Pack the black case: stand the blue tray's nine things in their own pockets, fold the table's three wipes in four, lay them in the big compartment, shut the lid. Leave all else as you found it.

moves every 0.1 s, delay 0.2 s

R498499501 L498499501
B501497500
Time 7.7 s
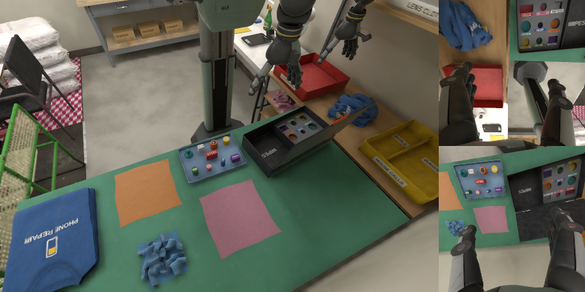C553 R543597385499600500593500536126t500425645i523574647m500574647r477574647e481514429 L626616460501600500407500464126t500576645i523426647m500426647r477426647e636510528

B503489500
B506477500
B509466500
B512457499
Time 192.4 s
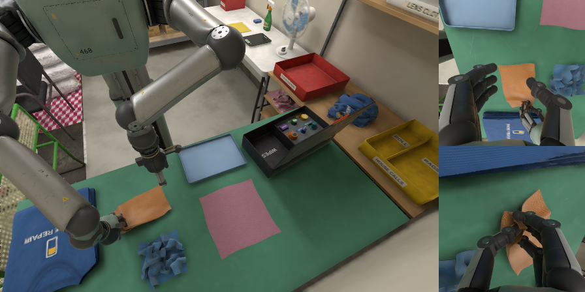C553 R406698304489595529466469589000t500508640i523510643m500524647r477501643e372585328 L448665343500600500536500407052t500535645i523466646m500466646r477466647e504563378

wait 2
Rt500508494i500499500m500486496r500499499
Rt500490502i500509502m500494498r500512503
Rt500470505i500519503m500505499r500521503
Rt500458505i500521503m500510500r500526503
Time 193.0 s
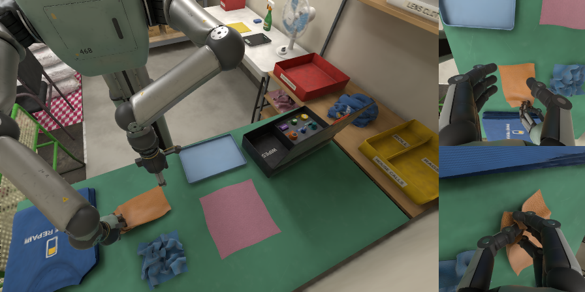C553 R406698304489595529466469589000t500508640i523510643m500524647r477501643e372585328 L447665343500600500536500407052t500535645i523466646m500466646r477466647e504563377

Rt500463504i500518502m500512501r500520502
Ri500510501r500516501
hold
Rm500501500r500506500
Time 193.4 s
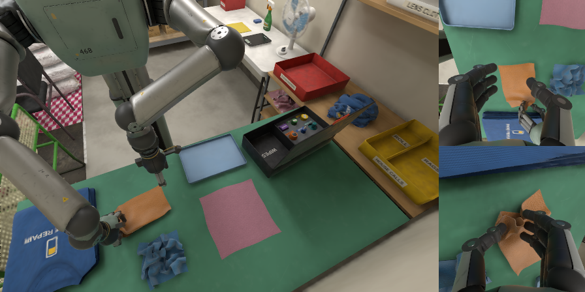C553 R406698304489595529466469589037t500476645i523529646m500531646r477524646e372585328 L448665343500600500536500407052t500535645i523466646m500466646r477466647e504563377

hold
hold
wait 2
R499492502498500500500
R498484503495500499500
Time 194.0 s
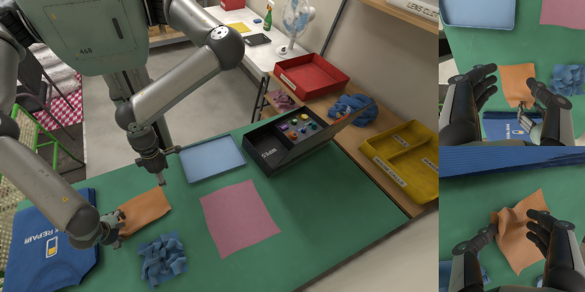C553 R406698304489595529466469589052t500464645i523534647m500534647r477534647e372585328 L448665343500600500536500407052t500535645i523466646m500466646r477466647e504563377

R497476505493500498500
R497471508492500498500
R496470511492500497500
R494471514492500497500
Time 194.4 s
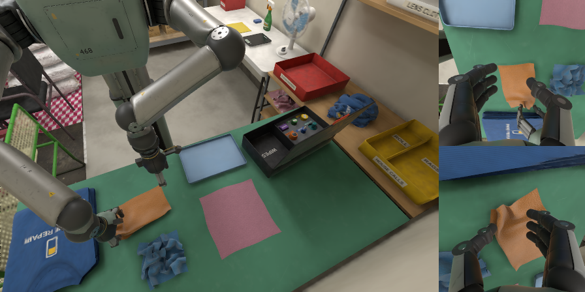C553 R406692304491597523465476590052t500464645i523534647m500534647r477534647e363578325 L448665343500600500536500407052t500535645i523466646m500466646r477466647e504563377

R493473516493500497500
R494473517493501497500
R494475516493501498500
R495478514494500498500
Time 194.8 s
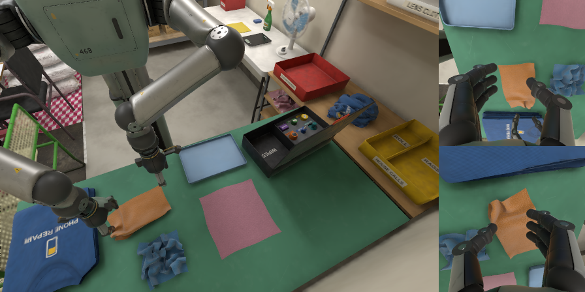C553 R403679309496599510464489593052t500464645i523534647m500534647r477534647e347569322 L447665343500600500536500407052t500535645i523466646m500466646r477466647e504563377

R496484511496500499500
R498489507497500499500
R499494504
hold
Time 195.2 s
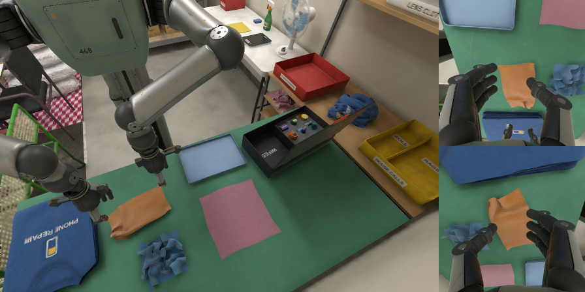C553 R401670315499600500465499593052t500464645i523534647m500534647r477534647e336563323 L447665343500600500536500407052t500535645i523466646m500466646r477466647e504564377

hold
hold
R500499502
R500501502500498500500t500504500i500496500m500496500r500497500 L498502502500499500500t500497500i500503500m500503500r500504499
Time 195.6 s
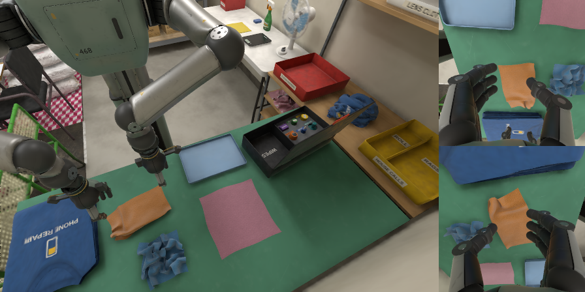C553 R400669315500600500464500593052t500464645i523534647m500534647r477534647e336563323 L447665343500600500536500407052t500535645i523466646m500466646r477466647e504564377

R499505501500496500500t500505500i500495500m500495500r500495500 L495507502500498500500t500495500i500505500m500505500r500506499
R497510500500493500500t500505500i500495500m500495500 L491513501500496500500
R495515500500490500500t500505500i500495500m500495500r500495500 L486519501499495500500t500495500i500505500m500505500r500505500
R494517501501489501500t500503499i500498499m500498499r500499499e506505499 L483522502499494500500t500495500i500505500m500505500r500504500
